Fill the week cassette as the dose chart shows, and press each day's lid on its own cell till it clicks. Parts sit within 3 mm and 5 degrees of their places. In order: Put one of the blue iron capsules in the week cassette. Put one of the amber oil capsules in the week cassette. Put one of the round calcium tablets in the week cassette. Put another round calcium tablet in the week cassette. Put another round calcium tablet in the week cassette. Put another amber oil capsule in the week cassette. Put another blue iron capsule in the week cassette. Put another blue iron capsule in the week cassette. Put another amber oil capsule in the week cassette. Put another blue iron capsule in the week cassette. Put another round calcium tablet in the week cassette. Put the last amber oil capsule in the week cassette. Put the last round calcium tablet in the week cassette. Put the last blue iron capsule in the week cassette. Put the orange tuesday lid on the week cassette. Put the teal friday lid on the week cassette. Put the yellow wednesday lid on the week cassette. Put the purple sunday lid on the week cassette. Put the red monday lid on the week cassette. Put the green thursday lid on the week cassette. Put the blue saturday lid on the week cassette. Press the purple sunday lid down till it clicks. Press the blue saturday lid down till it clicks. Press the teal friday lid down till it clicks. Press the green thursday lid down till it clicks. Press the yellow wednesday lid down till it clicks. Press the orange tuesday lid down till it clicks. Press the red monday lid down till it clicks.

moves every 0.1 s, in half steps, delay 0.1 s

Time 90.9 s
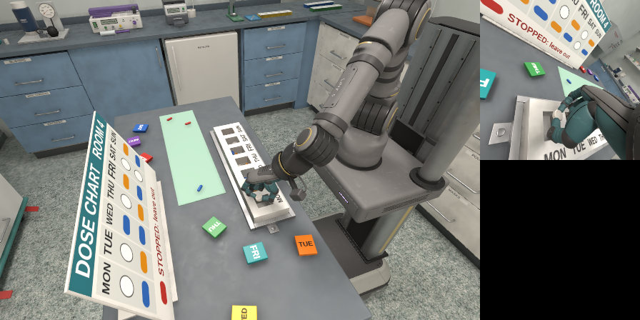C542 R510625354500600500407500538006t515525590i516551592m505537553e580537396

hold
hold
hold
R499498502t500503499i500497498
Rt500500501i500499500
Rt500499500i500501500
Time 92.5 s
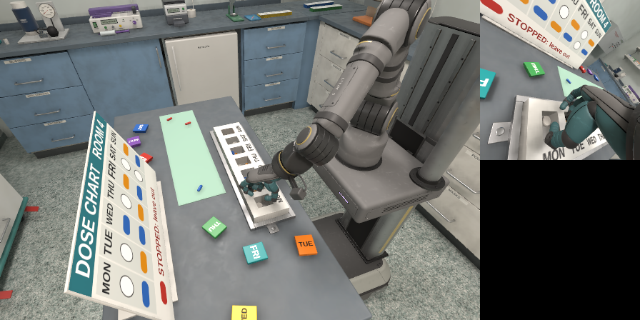C542 R509624354500600500407500538016t514519591i514560592m505536561e581536396

R402444541500496500500
R385468549
R377492550500494500500
R376516552
R379532550500496503500
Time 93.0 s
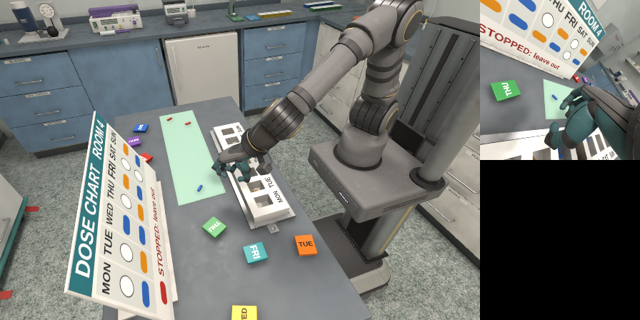C542 R491615362501600500407501536017t514519590i514560592m505536562e576538396

R395540546500496503500
R414542535
R445536523
R470526511
R489516505
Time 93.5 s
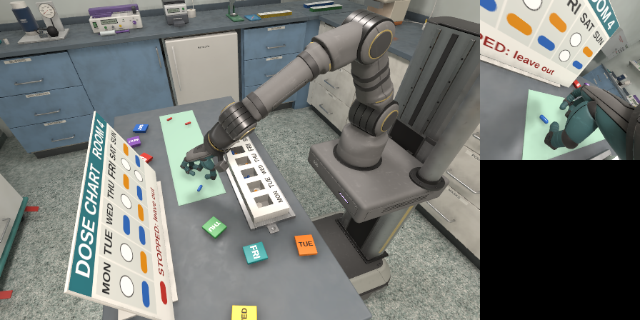C542 R471622370500600501406500533017t514519590i514560592m505536562e563544392

hold
hold
hold
hold
R499522502t500505500i500495500
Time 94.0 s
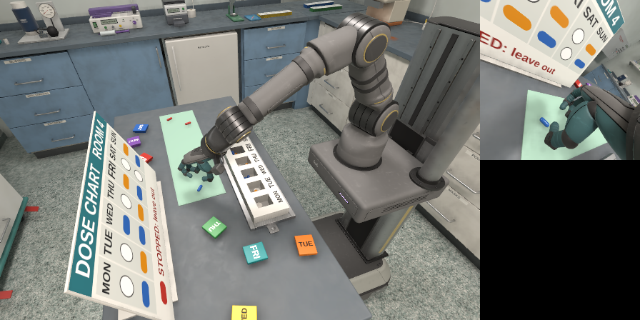C542 R470624370500600500406500533017t514519590i514560592m505536562e561545392

R500542503
R500556503i500495500
R502550501i501495500
R500538500i501495500
R500524500t501502500i501495500
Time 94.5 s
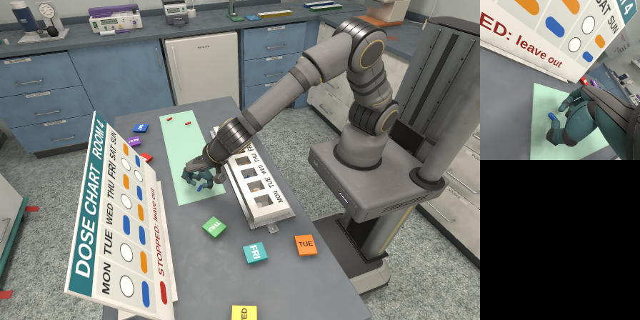C542 R470632371500600500406500533008t514524591i515553592m505536562e560546390

R499514502t500503500i500495500
R499506502498500499500t500503500i500495500
Rt500503500i500495500
Rt500503500i500495500
Rt501504500i501495500
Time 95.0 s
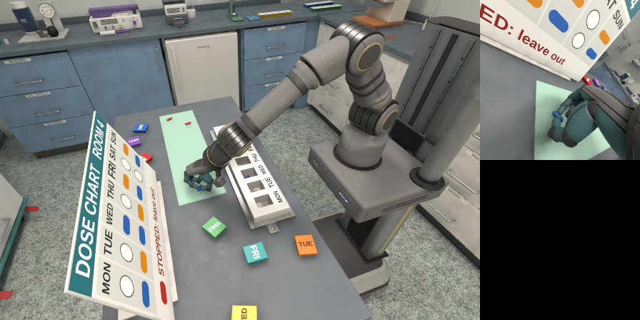C542 R469634371500600500406500533002t514527591i515547592m505536562e559547389

Rt500500499i500499499
R503494500t501503498i501497498m500501499
R504484498t501505496i501495496m500500497
R512456494500498500500
R525434486t501506497i501494497m500500497
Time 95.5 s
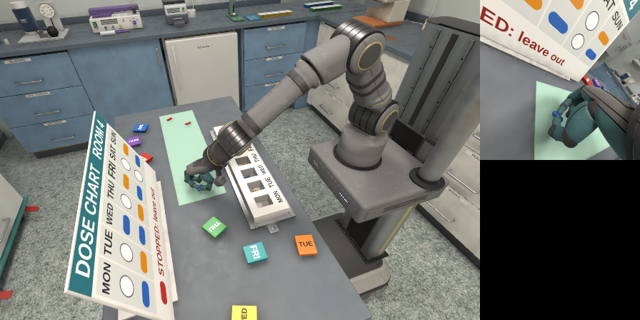C542 R470633370500600500406500533000t515529590i516545591m505536560e559547389

R548422470500496500500t500506498m500500497
R574424454500494500500
R593436441500492500500m500500497
R605450437501490498500
R613468440501490498500
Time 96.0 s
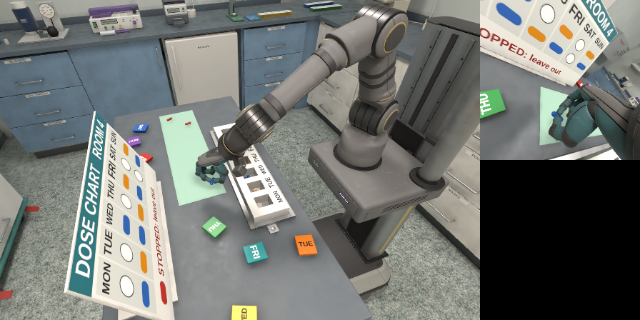C542 R482619363500600500404500530000t515529590i516545592m505536556e569541393

R618486446501490498500m500500498
R622508459500490500500
R617530472500492500500
R602546486500492500500t501505498m500501499
R582550499
